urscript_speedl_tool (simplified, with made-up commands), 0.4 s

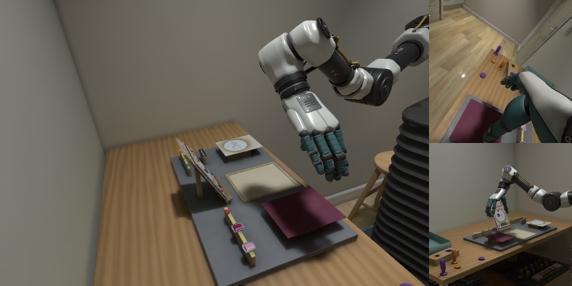R 194 285 450, 13 99 0, 29 -4 -96, 96, tips 15 -12 123, 21 106 124, 4 106 125, -13 107 122, -28 104 102. Base. Camera 484, -4 46 89, 100 9 0

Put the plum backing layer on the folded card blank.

speedl(in_tool([0.012, 0.015, 0.005, 0.04, 0.07, 0.01]), a=5)
rq_move(0)
set_thumb([0.000, 0.000, 0.000])
set_index([0.000, 0.000, 0.000])
set_middle([0.000, 0.000, 0.000])
set_ring([0.000, 0.000, 0.000])
set_little([0.000, 0.000, 0.000])
set_base([0.000, 0.000, 0.000])
